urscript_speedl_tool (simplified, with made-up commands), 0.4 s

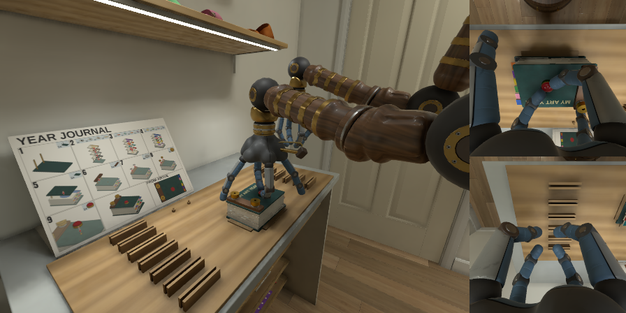R 242 210 865, 0 100 0, -99 0 -13, 38, tips 0 -29 179, 29 0 179, 1 28 179, -28 0 178. L 80 295 577, 1 100 0, 12 -1 -99, 17, tips 0 18 163, 120 0 176, 0 -18 163, -115 0 177. Base. Camera 1168, 0 30 95, 100 1 0

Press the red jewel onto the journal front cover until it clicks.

right: speedl(in_tool([0.000, -0.001, 0.000, 0.00, 0.00, 0.00]), a=5)
right: rq_move(206)
right: set_thumb([0.000, 0.000, 0.000])
right: set_index([0.000, 0.000, 0.000])
right: set_middle([0.000, 0.000, 0.000])
right: set_ring([0.000, 0.000, 0.000])
left: speedl(in_tool([0.001, 0.001, -0.003, 0.00, 0.00, 0.00]), a=5)
left: rq_move(238)
left: set_thumb([0.000, 0.015, 0.012])
left: set_index([0.000, 0.000, 0.000])
left: set_middle([0.002, -0.022, 0.015])
left: set_ring([0.000, 0.000, 0.000])
set_base([0.000, 0.000, 0.000])
